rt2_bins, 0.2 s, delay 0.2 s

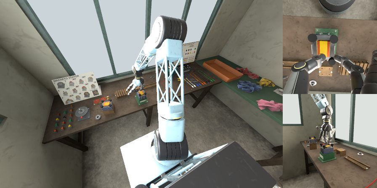R 676 -100 158, 0 -1 -100, 5 100 -1, 25, tips 0 -25 176, 30 125 157, 0 23 178, -30 125 157. Camera 10 170 925, 59 -27 -76, -41 -91 0

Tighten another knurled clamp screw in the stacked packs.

0 138 126 128 128 128 128 209 128 126 128 128 128 128 128 129 128 128 128 128
